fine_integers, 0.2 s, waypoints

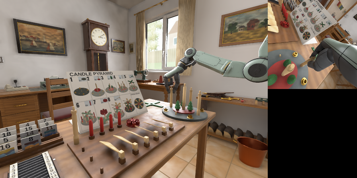R 569 207 130, -1 0 -100, 50 86 -1, 2, tips 21 39 149, 23 68 150, 8 54 76, -14 51 67. Camera -105 724 273, 92 -35 -16, -35 -94 -1
56917,20717,13047,-8160,-30222,122,247,2119,3937,14850,2264,6800,15012,811,5388,7570,-1356,5135,6740

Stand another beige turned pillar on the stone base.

56730,20787,12447,-8038,-30352,48,88,2240,5637,14349,2492,5125,14363,808,5401,7627,-1351,5051,6795
